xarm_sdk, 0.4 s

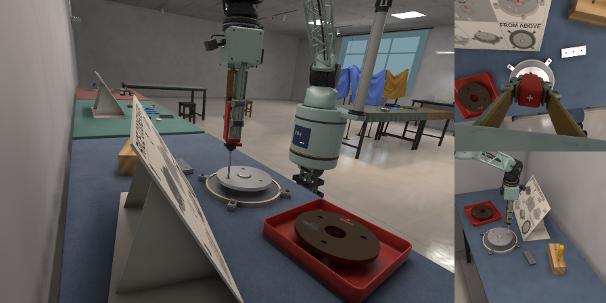R 871 439 194, -1 0 -100, -28 -96 0, 41. Camera 1217 1007 336, -49 -82 -30, -87 49 8
arm.set_servo_cartesian([870.5, 438.6, 193.6, -179.9, 0.4, -16.0])
arm.set_gripper_position(198)

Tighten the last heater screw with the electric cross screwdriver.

arm.set_servo_cartesian([870.4, 438.5, 188.2, -180.0, 0.4, -16.0])
arm.set_gripper_position(140)
